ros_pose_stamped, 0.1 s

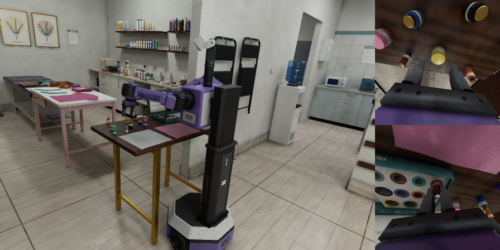R 460 -14 56, 34 16 -93, -42 91 0, 18. L 601 258 80, 26 0 -97, 0 100 0, 61. Base. Camera -880 1212 579, 63 -71 -31, -73 -68 7
right_pose: {position: {x: 0.4598, y: -0.0144, z: 0.0558}, orientation: {x: -0.212, y: 0.958, z: 0.041, w: 0.187}}
right_gripper: {position: 0.0181}
left_pose: {position: {x: 0.6012, y: 0.2584, z: 0.0802}, orientation: {x: -0.002, y: 0.992, z: 0.001, w: 0.129}}
left_gripper: {position: 0.0609}
base: {forward: 0.0000, left: 0.0000, turn_left: 0.000}

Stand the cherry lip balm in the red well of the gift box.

right_pose: {position: {x: 0.4597, y: -0.0153, z: 0.0556}, orientation: {x: -0.212, y: 0.958, z: 0.041, w: 0.187}}
right_gripper: {position: 0.0301}
left_pose: {position: {x: 0.6012, y: 0.2583, z: 0.0802}, orientation: {x: -0.002, y: 0.992, z: 0.001, w: 0.129}}
base: {forward: 0.0001, left: 0.0000, turn_left: 0.000}
